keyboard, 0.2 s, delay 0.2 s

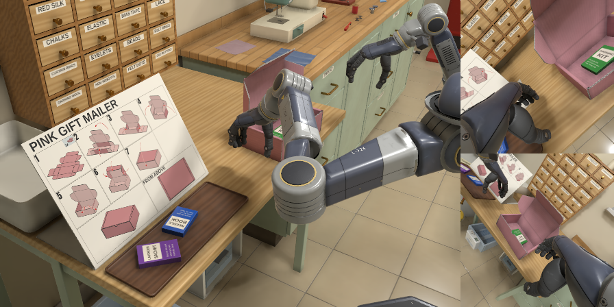R 393 567 1276, -17 98 3, -97 -17 18, 66, tips 15 6 125, 21 87 126, 4 87 125, -12 88 122, -27 90 109. L 64 648 1045, 0 100 0, 73 0 -69, 68, tips 15 -5 125, 21 -88 126, 4 -88 125, -12 -89 122, -27 -90 109. Base. Camera 1554, 0 54 84, 100 0 0

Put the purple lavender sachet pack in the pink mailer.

L> a27 f4 s36 e4
